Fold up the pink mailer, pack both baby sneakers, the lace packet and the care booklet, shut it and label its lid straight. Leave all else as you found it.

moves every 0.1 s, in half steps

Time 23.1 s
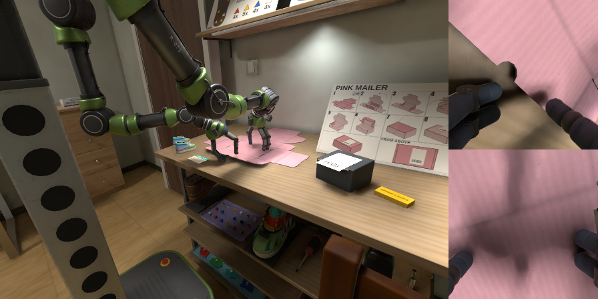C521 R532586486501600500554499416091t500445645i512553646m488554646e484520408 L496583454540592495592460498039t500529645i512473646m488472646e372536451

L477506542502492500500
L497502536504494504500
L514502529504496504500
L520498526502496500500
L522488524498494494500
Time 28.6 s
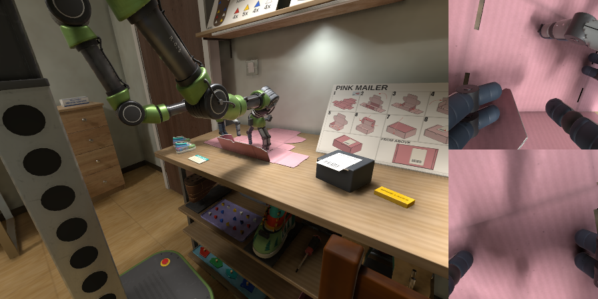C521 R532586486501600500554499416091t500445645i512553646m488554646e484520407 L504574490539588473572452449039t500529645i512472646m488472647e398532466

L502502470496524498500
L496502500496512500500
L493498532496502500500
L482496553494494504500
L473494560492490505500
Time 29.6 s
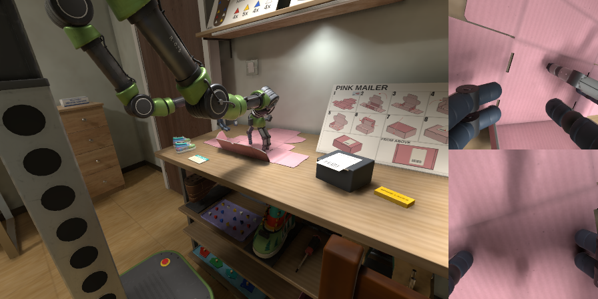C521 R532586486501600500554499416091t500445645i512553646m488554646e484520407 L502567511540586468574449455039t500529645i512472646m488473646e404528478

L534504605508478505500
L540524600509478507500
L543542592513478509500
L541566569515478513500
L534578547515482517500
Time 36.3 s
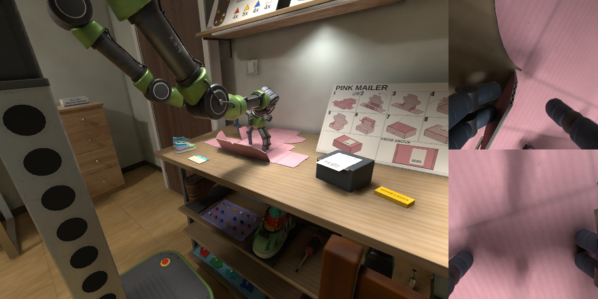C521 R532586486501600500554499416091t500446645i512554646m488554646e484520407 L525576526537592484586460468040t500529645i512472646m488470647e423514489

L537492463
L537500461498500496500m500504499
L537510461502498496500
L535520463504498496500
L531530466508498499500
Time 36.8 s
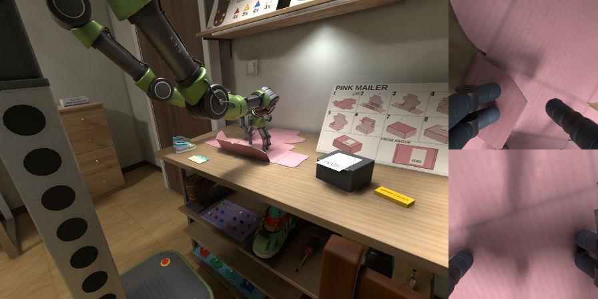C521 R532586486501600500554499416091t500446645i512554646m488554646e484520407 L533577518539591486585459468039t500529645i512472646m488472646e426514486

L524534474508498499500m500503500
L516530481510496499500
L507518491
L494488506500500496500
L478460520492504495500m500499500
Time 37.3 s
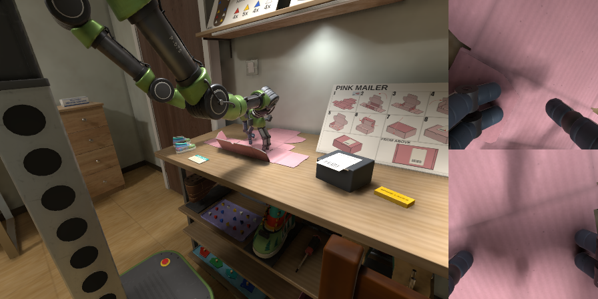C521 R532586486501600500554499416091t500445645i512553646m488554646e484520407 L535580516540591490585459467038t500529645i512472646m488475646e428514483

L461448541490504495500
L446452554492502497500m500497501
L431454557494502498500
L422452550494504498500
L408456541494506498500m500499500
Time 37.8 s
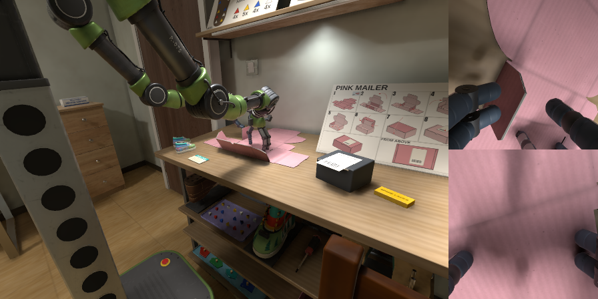C521 R532586486501600500554499416091t500446645i512553646m488554646e484520407 L521568527543589484583454468039t500529645i512472646m488472647e418518486

L399468534494506500500
L391484527496504504500
L388496523496504504500
L388510519498502506500
L390520519500500506500
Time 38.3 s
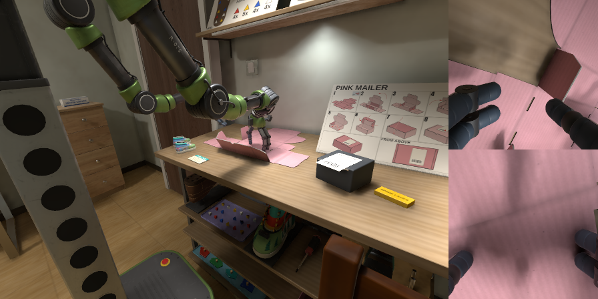C521 R532586486501600500554499416091t500446645i512553646m488554646e484520407 L497566533541589480583455467039t500529645i512472646m488472647e405525484

L398536516503498508500
L405550514505496508500
L419568510507494509500
L434574503509494509500
L460556499
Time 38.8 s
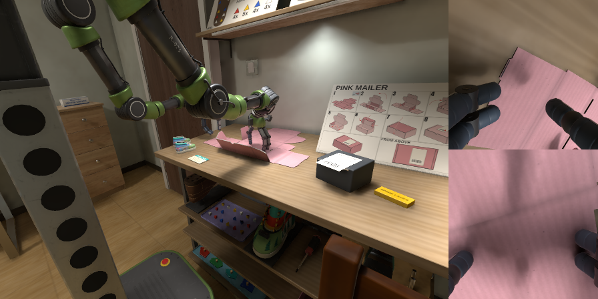C521 R532586486501600500554499416091t500446645i512554646m488554646e484520407 L477579535536592486586461468039t500529645i512472646m488472647e394530478

L482528499
hold
hold
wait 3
L500506498
L500510496500500502500
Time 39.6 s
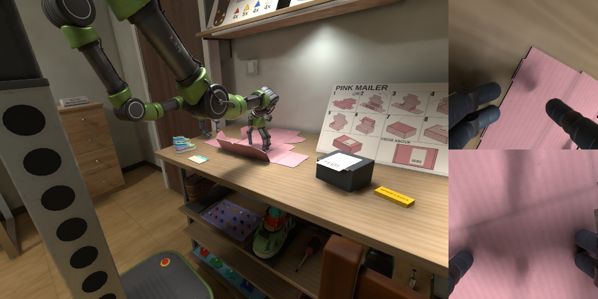C521 R532586486501600500554499416091t500446645i512554646m488554646e484520407 L476581535535593487587462468039t500529645i512472646m488472647e393531477

L502520496500498502500
L504522496
L507520493
L509510489
L513504485
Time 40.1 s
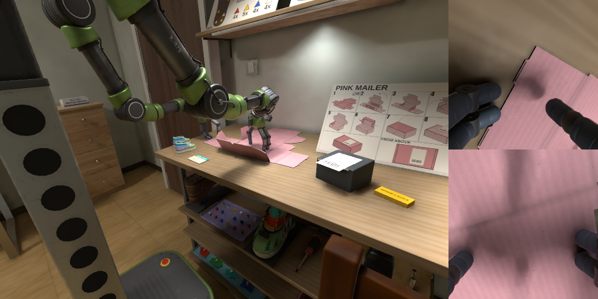C521 R532586486501600500554499416091t500446645i512554646m488554646e484520407 L477584534535593487587463468039t500529645i512472646m488473646e393531476

L515504483500502500500
L513502485
L509502487
L507500489m500504500
L505494490498498500500m500506500
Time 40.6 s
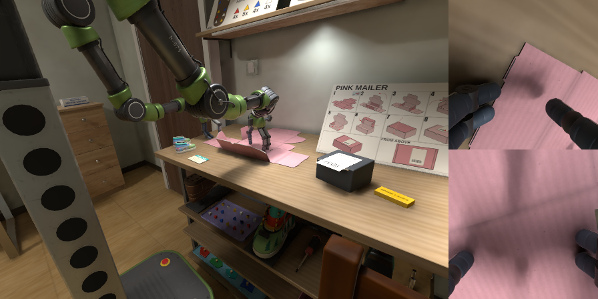C521 R532586486501600500554499416091t500446645i512554646m488555646e484520407 L479584533534593488587464467042t500529645i512472646m488466647e394531476

L503488490m500508499
L503482492m500510499
L505476490m500512498
L509472489m500513498
L511468485m500515498
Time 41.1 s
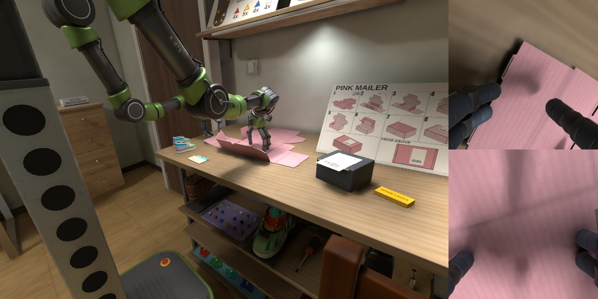C521 R532586486501600500554499416091t500446645i512554646m488555646e484520407 L479580532534593488587464467043t500529645i512472646m488465648e394531475

L516466481m500517497
L518466479498500498500m500518497
L520470478m500520496
L513480485m500521496
L502494496m500523495
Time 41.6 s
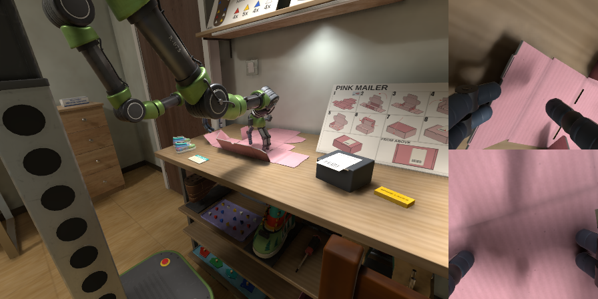C521 R532586486501600500554500416091t500446645i512554646m488555646e484520407 L481572530534593488587464467043t500529645i512472646m488465647e394531474

L489510509m500523495
L482520521498498498500m500521495
L476524526
L474524526m500501500
L480516519m500489503
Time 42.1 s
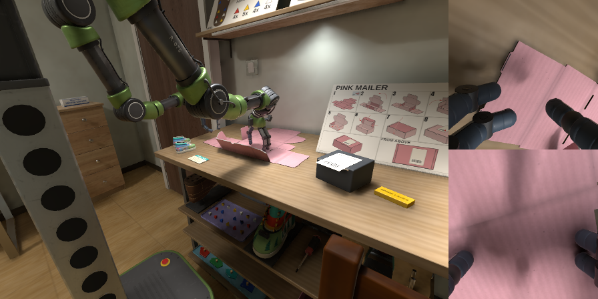C521 R532586486501600500554499416091t500446645i512554646m488554646e484520407 L477576534535593487587463468032t500529645i512472646m488487642e393531476

Lm500486504
Lm500489503
hold
hold
L502522498500498500500
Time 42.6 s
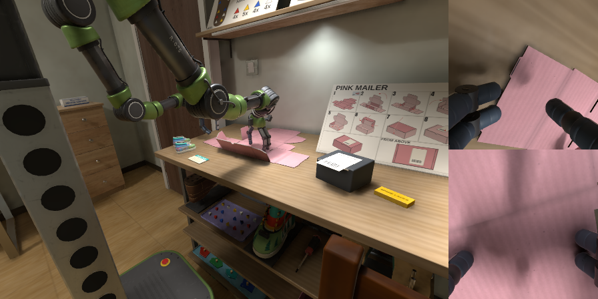C521 R532586486501600500554499416091t500446645i512554646m488554646e484520407 L476577535535593487587463468039t500529645i512472646m488473647e393531476

L502540496
L502548494
L502538494
L507522493
L511510491
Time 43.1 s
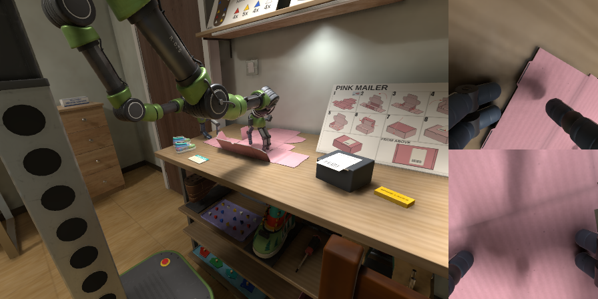C521 R532586486501600500554499416091t500446645i512554646m488554646e484520407 L476584534535593487587463469039t500529645i512472646m488473647e393531476

L515504485m500499500
L518504481
L515502483m500499500
L511502487
L507498489m500504500
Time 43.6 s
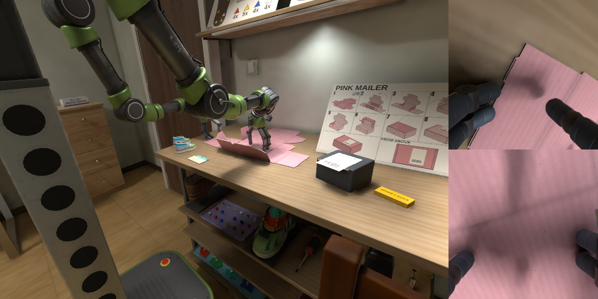C521 R532586486501600500554500416091t500447645i512554646m488555646e484520407 L479584533535593488587463468042t500529645i512472646m488467646e394531475

L503494490m500506500
L503488490m500508500
L503482492m500510500
L505476490m500511499
L507472489m500513498
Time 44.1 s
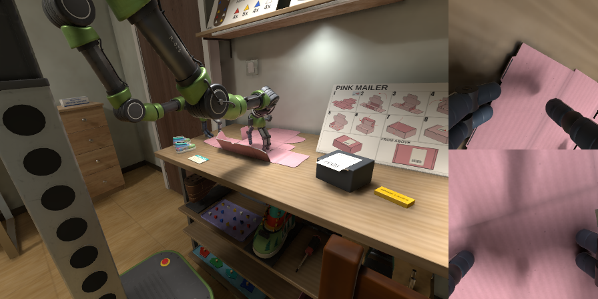C521 R532586486501600500554500416091t500447645i512554646m488555646e484520407 L479581532535593488587463468043t500529645i512472646m488465648e393531475

L511468485m500514498
L515466483m500515498
L518466479m500517497
L520470478496500498500m500518497
L511480487m500519496
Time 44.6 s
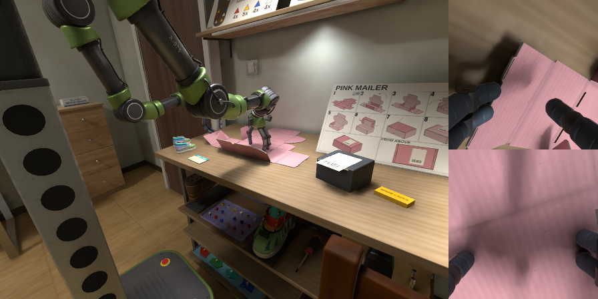C521 R532586486501600500554500416091t500447645i512554646m488555646e484520407 L481573530535593488587464468043t500529645i512472646m488466647e394531474

L498494498m500520496
L487508513498498500500
L480518522m500514497
L476522528m500510498
L474524526m500506499
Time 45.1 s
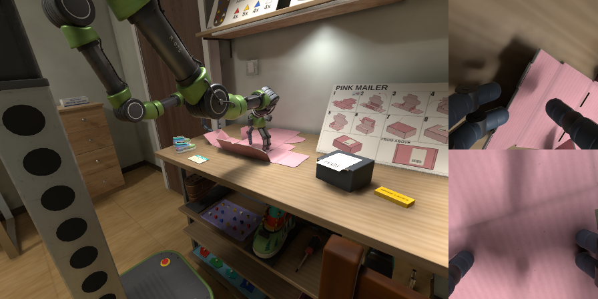C521 R532586486501600500554500416091t500446645i512554646m488555646e484520407 L478575533535593487587463468035t500529645i512472646m488482645e393531475

L482516519m500502500
Lm500497501
Lm500490502
Lm500489502
hold
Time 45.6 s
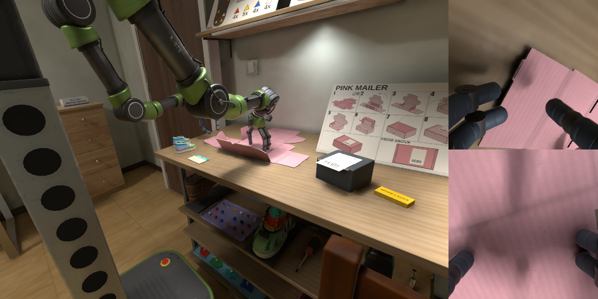C521 R532586486501600500554500416091t500446645i512554646m488555646e484520407 L476577535535593487587463469037t500529645i512472646m488477646e393531476

L500504500m500495501
L498528502502498500500
L498552502502496500500
L504548494500498500500
L515526485500502500500
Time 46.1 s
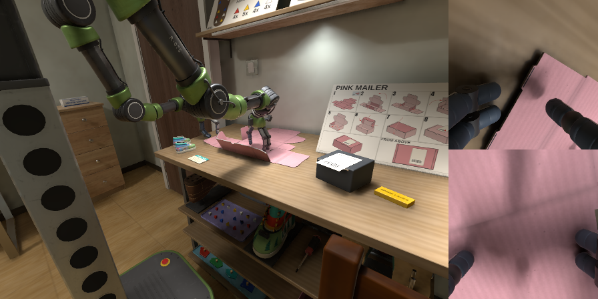C521 R532586486501600500554500416091t500446645i512554646m488555646e484520407 L475583535535593488588463470039t500529645i512472646m488472647e393531476

L522506480
L526500476500502498500
L541496465498502494500
L556492454497502492500
L556492454497500490500
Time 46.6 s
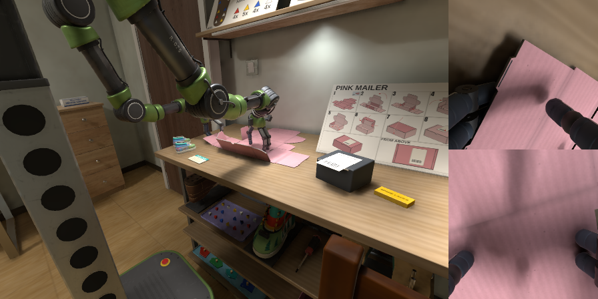C521 R532586486501600500554500416091t500446645i512554646m488555646e484520407 L481584530537592487586461468040t500529645i512472646m488471647e394531474

L545492459497498490500
L528486470495498490500m500502499
L516476477495496490500
L510466481495496490500
L508454479497496488500m500505499
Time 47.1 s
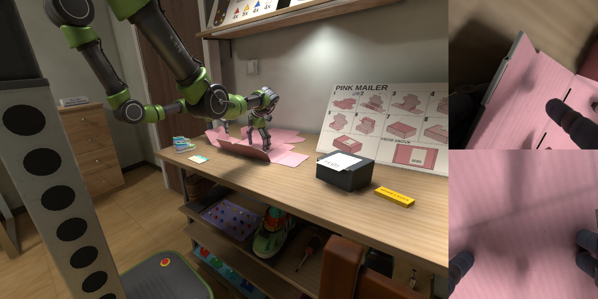C521 R532586486501600500554500416091t500447645i512554646m488555646e484520407 L489580523544589484584454470041t500529645i512472646m488470646e394532472

L510444473497500488500m500505500
L515438469497500488500m500505500
L521438464497502488500m500505500
L525440458497502488500
L534446455497502488500
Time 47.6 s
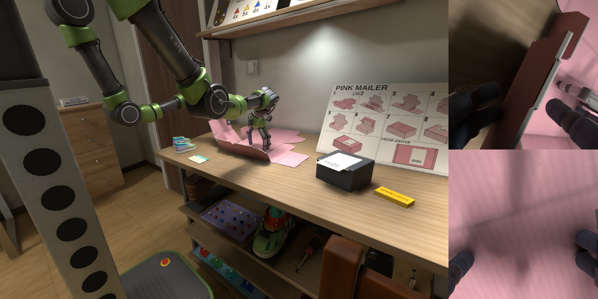C521 R532586486501600500554500416091t500446645i512554646m488555646e484520407 L493566516552583482578445471039t500529645i512472646m488473647e391533468

L540452453499502488500
L544462451499500490500
L546472450499500488500
L548482450497500488500
L546492454495500488500m500502499
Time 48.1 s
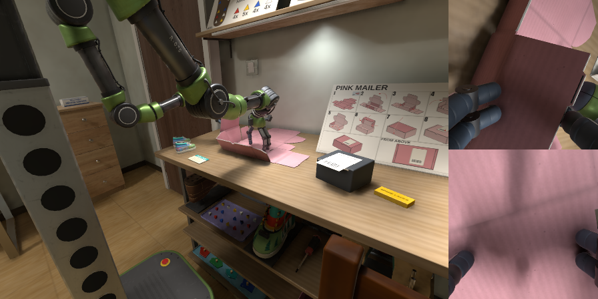C521 R532586486501600500554500416091t500446645i512554646m488555646e484520407 L503558505559578481573438471039t500529645i512472646m488473647e392534465

L542500457493496487500
L537506463491494487500
L533510468489494489500
L524510476487494491500
L500498498494498496500t500497499i500502500m500504499
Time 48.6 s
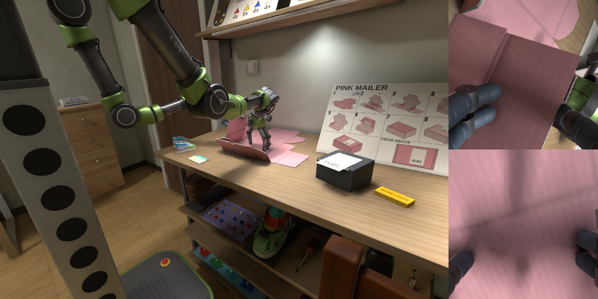C521 R532586486501600500554500416091t500446645i512554646m488555646e484520407 L510558498566572479569431477043t500530646i512472646m488467647e392534463

L474486522502502500500t500493498i500505499m500508499
L454480543507504507500t500488497i500508498m500511498
L446482554509504511500t500488497i500508498m500512498
L443486558507502513500t500494499i500503500m500506499
L445486558505502512500t500502501i500498501m500500501
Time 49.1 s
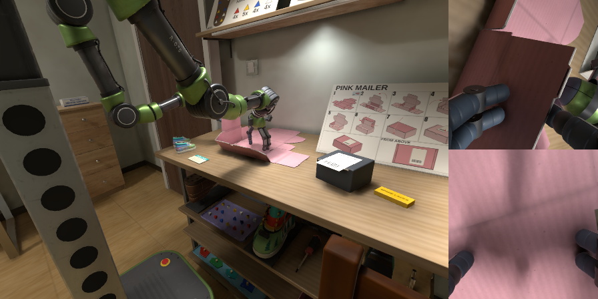C521 R532586486501600500554500416091t500446645i512554646m488555646e484520407 L501555506562576480571435473022t500518643i512480645m488477645e391534464

L443486560503498512500t500511503i500492502m500495502
L445482562501496512500
L454462548502498506500
L472444530500504502500m500499500
L487452513
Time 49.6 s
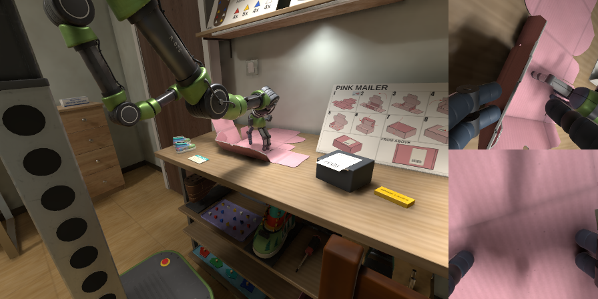C521 R532586486501600500554500416091t500446645i512554646m488555646e484520407 L490548518557580482575440473039t500529646i512472647m488472647e391533468

hold
L500494500500500500500
hold
hold
R496486494502502498500t500505501i500495501m500494501 L500500500t500504500i500496500m500496500
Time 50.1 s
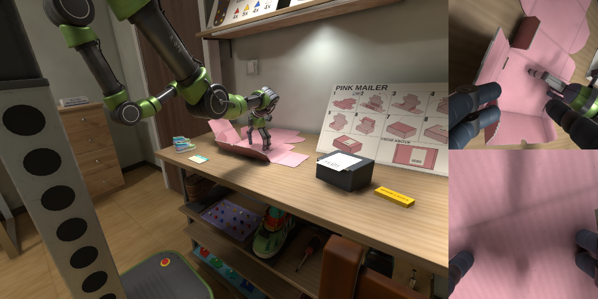C521 R532586486501600500554500416091t500446645i512554646m488555646e484520407 L490545518557580481575440472039t500529646i512472647m488472647e391533469

R497454492508504497500t500515500i500488501m500487501 Lt500512500i500488500m500488500
R491426483516508499500t500527498i500479500m500478500 Lt500514500i500485500m500485500
R482416470522510502500t500534493i500473497m500472497 L501498490502502500500
R474426452526510506500t500501500i500499500m500499500 L517500465504508506500i500494500
R481450460520508506500t500497501i500499500m500499500 L521502464505508508500
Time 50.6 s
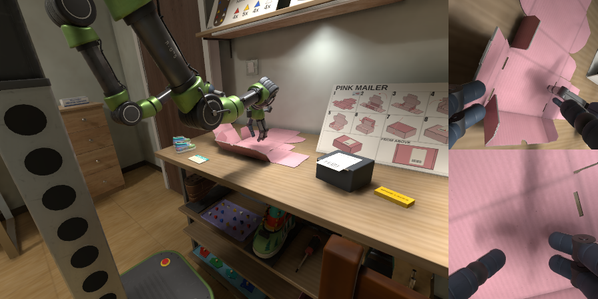C521 R529573482501599512550510414037t500476642i512530645m488530646e478527398 L491546517556580480575441470068t500543646i512458647m488458647e391533469

R490478477t500497503i500500501m500500501 L516502475
R498494494t500516497i500486498m500486498
Rt500502500i500496500m500496500
Rt500501500i500498500m500498500
Rt500493502i500501501
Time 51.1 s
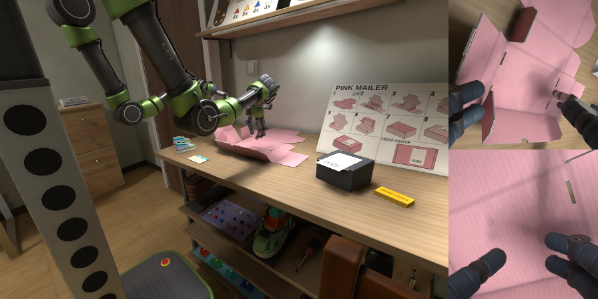C521 R528570479499599516548514413034t500476644i512527646m488527646e476528395 L493546514553582481576443468069t500544646i512457647m488457647e393533469

hold
R495492490504502500500 L505498486502504502500
R492482477510504501500 L514500471502508506500
R486472455518508503500 L530510448505512514500
R479468432526512504500 L544522429506516521500
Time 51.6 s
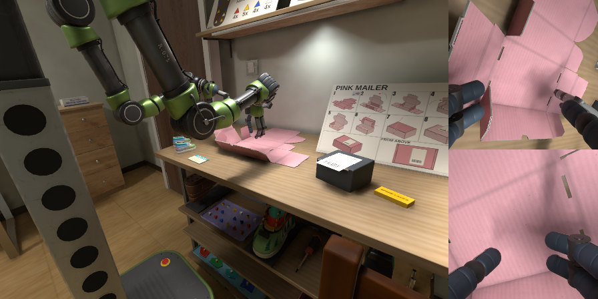C521 R527568476499598521546519413040t500471645i512528646m488528646e473530391 L495547510549585480577447464069t500544646i512457647m488457647e394532469

R474468418530516504500 L553536418510518527500
R475474410532520505500 L553548418512518529500
R477480408532522505500 L546564425514516531500
R477488408532522507500 L541576435516514531500
R479494410530524504500 L532590448518510531500
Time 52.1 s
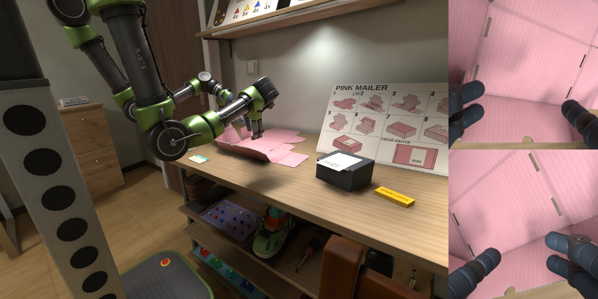C521 R522562457500590544532541415040t500471645i512528646m488528646e456535373 L506559493526595483581469450069t500544646i512457647m488457647e404530468

R481502410528526504500 L527598460521508534500
R483510412524530504500 L518604471523506534500
R485520415522532506500 L512604479526506532500
R490536425518532503500 L503586488522506524500
R495550439516532503500 L500560494
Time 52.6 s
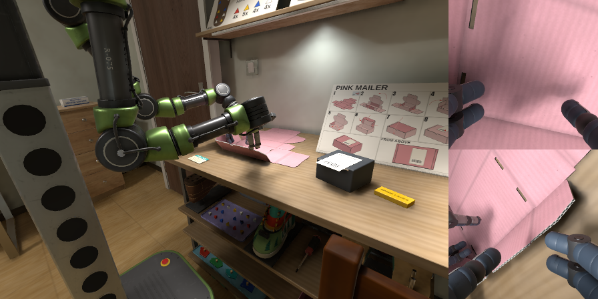C521 R519565439509580559511558419040t500471645i512528646m488528646e434534364 L510582487501600499582499443069t500544646i512457647m488457647e414527466

R506560472512528499500 L498540498
R523560508511522493500 L498534500
R535560535507518487500 L498524500
R543556546505514486500
R543536546501504492500 Lt500502500
